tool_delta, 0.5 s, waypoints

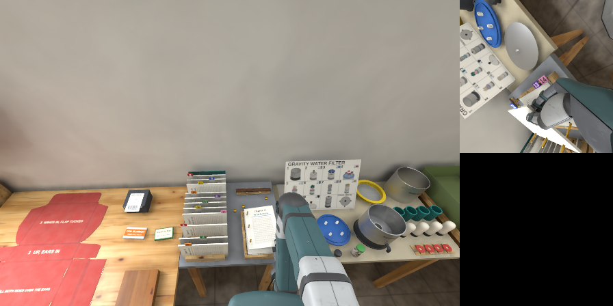R 206 921 367, -8 -25 97, 14 96 26, 2, tips 16 38 124, 21 54 125, 5 55 126. Base. Camera 1028, 0 70 72, 100 0 0

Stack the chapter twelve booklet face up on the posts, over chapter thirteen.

R495523484481497502503t500498500i500502500m500502500 B500500500
